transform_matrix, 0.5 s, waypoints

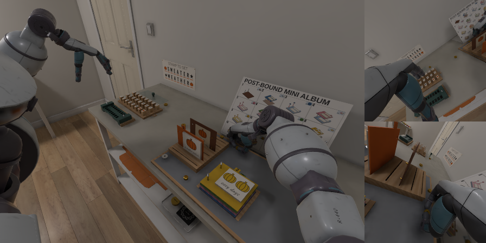R 853 -59 794, 1 4 -100, 21 98 4, 3, tips 24 40 134, 27 71 136, 9 54 93. L 490 527 1083, 0 0 -100, -100 0 0, 119, tips 21 14 152, 30 -130 154, 6 -130 154. Base. Camera 279 -374 1353, 53 65 -55, 76 -65 -3
right matrix: -0.977 0.212 0.012 0.853 0.212 0.977 0.035 -0.059 -0.004 0.037 -0.999 0.794; gripper: 0.003; thumb: 0.024 0.040 0.134; index: 0.027 0.071 0.136; middle: 0.009 0.054 0.093
left matrix: 0.000 -1.000 0.000 0.490 -1.000 0.000 0.000 0.527 0.000 0.000 -1.000 1.083; gripper: 0.119; thumb: 0.021 0.014 0.152; index: 0.030 -0.130 0.154; middle: 0.006 -0.130 0.154
base: 0.000 0.000 0.000

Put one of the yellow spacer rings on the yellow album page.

right matrix: -0.977 0.212 0.012 0.853 0.212 0.977 0.035 -0.059 -0.004 0.037 -0.999 0.797; gripper: 0.000; thumb: 0.025 0.051 0.129; index: 0.029 0.061 0.131; middle: 0.009 0.054 0.087
left matrix: -0.001 -1.000 0.001 0.490 -1.000 0.001 0.000 0.527 0.000 -0.001 -1.000 1.083
